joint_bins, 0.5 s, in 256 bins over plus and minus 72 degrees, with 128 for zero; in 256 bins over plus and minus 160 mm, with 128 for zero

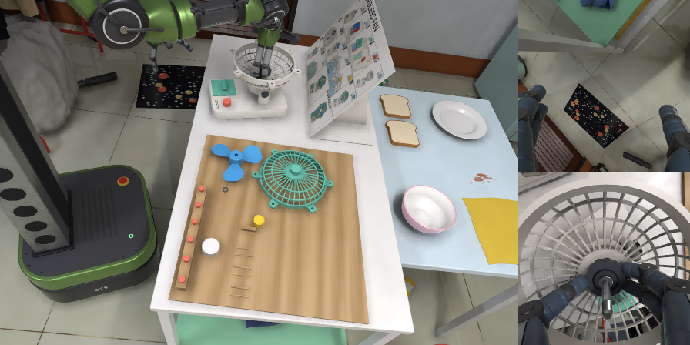R joints -11 22 69 30 -65 128, 628 -68 928, -1 -1 -100, -55 -83 2, 38, tips 0 -27 145, 12 28 146, -12 28 146. L joints 14 0 62 0 -80 1, 420 307 719, 37 11 -92, -89 -25 -39, 126, tips 0 75 145, 12 -74 147, -12 -74 147. Torso joints 776. Base. Camera 258 -885 1578, 28 55 -79, 94 -32 11

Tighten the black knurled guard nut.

123 124 134 99 142 181 47 128 127 129 128 130 129 128 130 129 128 128 128 128 128 128 255 128 128 128 128 128 128 128 128 128 128 128 128 128
